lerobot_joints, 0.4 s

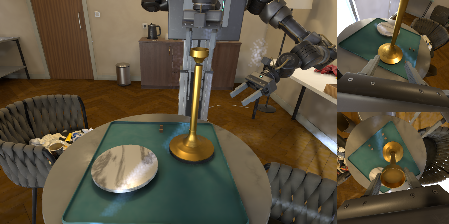R joints 121 3 -120 88 -63 32 -166, 542 -55 1128, 0 0 -100, 32 95 0, 60. L joints 37 45 -50 114 -47 -8 -124, 486 112 956, 27 -79 -55, -95 -32 0, 70. Torso joints 810. Base. Camera 1194 -124 1250, -89 -4 -46, -5 100 2
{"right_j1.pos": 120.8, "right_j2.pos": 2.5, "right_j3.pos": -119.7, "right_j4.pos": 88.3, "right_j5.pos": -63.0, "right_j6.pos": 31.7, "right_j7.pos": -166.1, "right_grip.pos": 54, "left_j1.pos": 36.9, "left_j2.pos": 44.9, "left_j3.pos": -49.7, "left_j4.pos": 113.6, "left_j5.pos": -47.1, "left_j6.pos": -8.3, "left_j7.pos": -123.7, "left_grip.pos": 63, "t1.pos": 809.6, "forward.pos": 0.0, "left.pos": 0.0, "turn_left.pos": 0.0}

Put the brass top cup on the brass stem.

{"right_j1.pos": 120.5, "right_j2.pos": 2.6, "right_j3.pos": -119.8, "right_j4.pos": 88.4, "right_j5.pos": -62.8, "right_j6.pos": 31.3, "right_j7.pos": -166.1, "right_grip.pos": 47, "left_j1.pos": 37.0, "left_j2.pos": 44.8, "left_j3.pos": -49.7, "left_j4.pos": 113.5, "left_j5.pos": -47.2, "left_j6.pos": -8.3, "left_j7.pos": -123.7, "left_grip.pos": 63, "t1.pos": 809.6, "forward.pos": 0.1, "left.pos": 0.0, "turn_left.pos": 0.0}
